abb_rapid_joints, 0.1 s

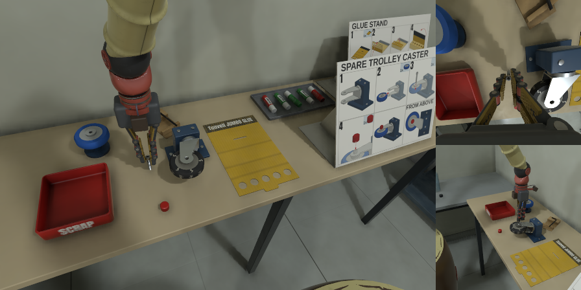R joints -23 30 28 85 1 36 -158, 593 237 61, 0 1 -100, 0 -100 -1, 13. Torso joints 262. Base. Camera 131 202 562, 66 -23 -72, -26 -96 6
MoveAbsJ [-22.6,30.0,28.2,85.2,0.8,36.0,-158.2], vmax, fine, tool0;
g_MoveTo 12.6;
Set_torso [261.6];
Set_base [0.0,0.0,0.0];

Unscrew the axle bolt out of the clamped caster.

MoveAbsJ [-22.6,30.0,28.2,85.3,0.9,35.9,-158.3], vmax, fine, tool0;
g_MoveTo 24.9;
